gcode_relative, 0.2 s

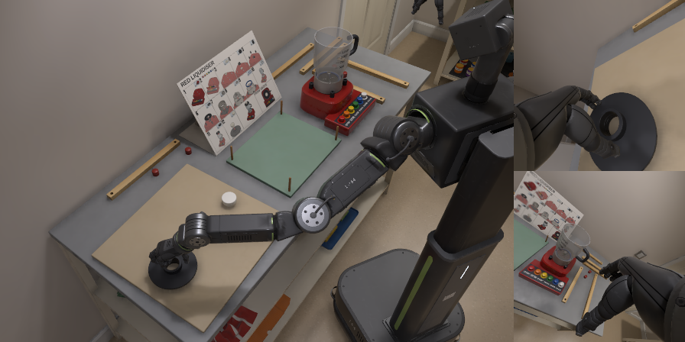R 449 -153 1286, 0 0 -100, 94 35 0, 81, tips 13 -10 103, 18 88 105, 3 90 105, -11 90 102, -24 88 86. L 150 849 909, 0 0 -100, -46 -89 0, 72, tips 12 3 104, 20 -82 105, 5 -82 105, -8 -33 55, -18 -33 50. Base. Camera -588 881 2051, 62 -25 -74, -39 -92 -1

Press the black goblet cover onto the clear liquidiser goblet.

T2 G91 G1 X-0.1 Y0.8 Z-2.9 A0.0 B0.0 C0.0 S72.1
